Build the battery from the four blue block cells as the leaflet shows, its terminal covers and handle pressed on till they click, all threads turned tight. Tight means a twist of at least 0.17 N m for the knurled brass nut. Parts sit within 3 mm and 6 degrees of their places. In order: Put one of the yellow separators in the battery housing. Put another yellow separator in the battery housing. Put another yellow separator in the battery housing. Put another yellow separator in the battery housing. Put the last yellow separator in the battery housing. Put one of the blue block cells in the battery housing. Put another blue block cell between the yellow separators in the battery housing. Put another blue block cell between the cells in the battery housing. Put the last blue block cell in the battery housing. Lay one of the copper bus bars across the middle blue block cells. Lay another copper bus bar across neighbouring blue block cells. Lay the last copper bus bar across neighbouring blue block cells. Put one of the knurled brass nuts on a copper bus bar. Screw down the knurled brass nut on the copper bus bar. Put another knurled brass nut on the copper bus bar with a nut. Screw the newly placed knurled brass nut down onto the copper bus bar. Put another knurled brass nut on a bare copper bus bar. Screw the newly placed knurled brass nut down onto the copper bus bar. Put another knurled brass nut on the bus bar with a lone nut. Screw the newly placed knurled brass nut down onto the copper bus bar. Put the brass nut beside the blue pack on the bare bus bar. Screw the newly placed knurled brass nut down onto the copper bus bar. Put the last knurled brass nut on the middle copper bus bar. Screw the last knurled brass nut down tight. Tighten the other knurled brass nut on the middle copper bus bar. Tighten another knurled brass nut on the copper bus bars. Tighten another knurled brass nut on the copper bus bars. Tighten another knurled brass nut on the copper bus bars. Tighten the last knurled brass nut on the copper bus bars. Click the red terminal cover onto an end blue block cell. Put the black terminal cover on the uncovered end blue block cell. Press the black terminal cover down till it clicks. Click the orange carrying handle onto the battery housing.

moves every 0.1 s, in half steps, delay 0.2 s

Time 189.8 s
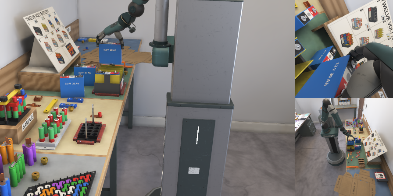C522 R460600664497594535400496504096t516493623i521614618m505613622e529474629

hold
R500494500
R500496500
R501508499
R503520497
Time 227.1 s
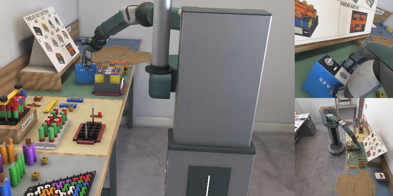C522 R425632680481598493459498591031t515522625i521569625m504567625e502549595

R494490497513494504500
R494492497513494504500
R497490497513494504500
R500486497
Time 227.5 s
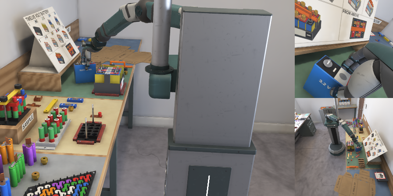C522 R423631680478598501455489588030t515522625i521569625m504567625e502545594

R501488499501500501500
hold
hold
hold
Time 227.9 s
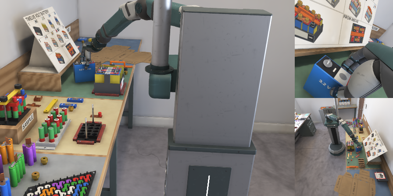C522 R423630680476597506453483587030t515522625i521569625m504567625e502543594

hold
R500492497
Rt504530490
hold
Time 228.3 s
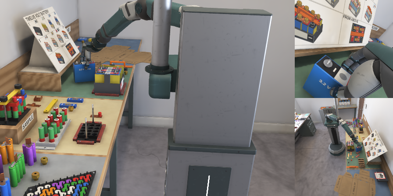C522 R423630680476597506453483587030t515522625i521569625m504567625e502543594

hold
R503496500497502500500
R503500500494504500500
R501502501494504500500
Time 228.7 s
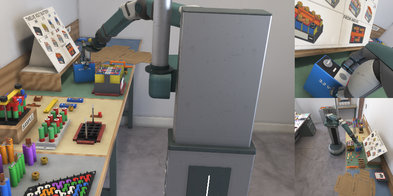C522 R422630680476597506453483587030t515523625i521569625m504567625e502543594

R500502503494504500500
R501502501493504499500
R500500500494504500500
R500498500496504502500
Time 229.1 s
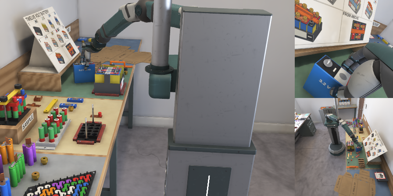C522 R422631680476597502455487589030t515523625i521569625m504567625e502546594

hold
R501494499500500500500
hold
hold
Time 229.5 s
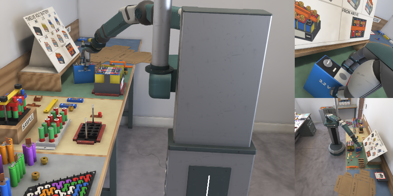C522 R422632680476597500458490590030t515523625i521569625m504567625e502548594

R500498500t504523494i499487496m500492497
Rt501508499i500496499m500497499
R501498499t500499500i500501500m500501500
Rt500497500i500503500m500503500
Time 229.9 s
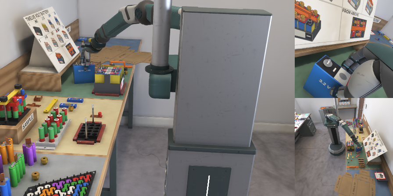C522 R422632680476597500457490590030t515522625i521569625m504567625e502548594

Rt500496500i500505500m500505500
Rt500486499i500515499m500517499
Rt500489500i500513500m500514500
Rt500494500i500507500m500509500
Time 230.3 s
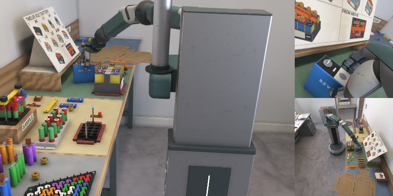C522 R422632680476597500457490590037t515519625i521573625m504570626e502548594

hold
Ri500498500
Ri500499500
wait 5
R499502501
hold
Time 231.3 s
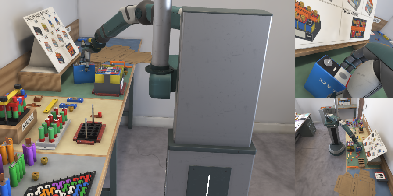C522 R422632680476597500457490590059t515510625i521584625m504584626e502548594

hold
hold
R503478500t500494500i500507500m500506500
R501456499t500482500i500518500m500518500
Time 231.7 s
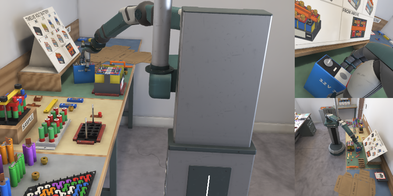C522 R422632681476597500457490590059t515510625i521584625m504584626e502549594

R497428494500498500500t500474495i500528494m500529495
R489416482500496497500t500473491i500527490m500526493
R471420451501488496500t497482491m500518492
R455434420503482494500
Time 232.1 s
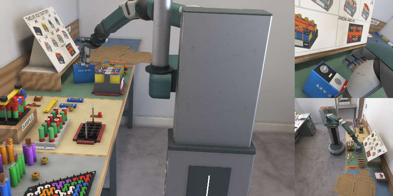C522 R422624680476597500457490590094t515493624i521602625m504602625e502541594

R448448400503478494500t501496498
R447460390504476493500
R449468387504474493500
R451474383504474493500
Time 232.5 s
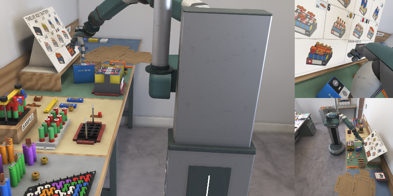C522 R414610666480598499447490584096t513476616i521619616m504619617e500525586

R453480380505474494500
R459486377505474494500
R463494375505472494500
R467498374505472494500
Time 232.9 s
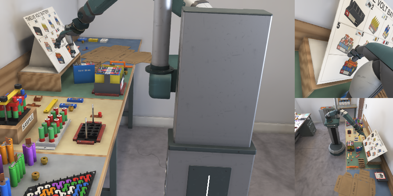C522 R405604642484599500431489572096t515475616i521619616m504620617e496514576

R473500374505472494500
R477500372505472494500
R483498372505472494500
R487498370505472494500
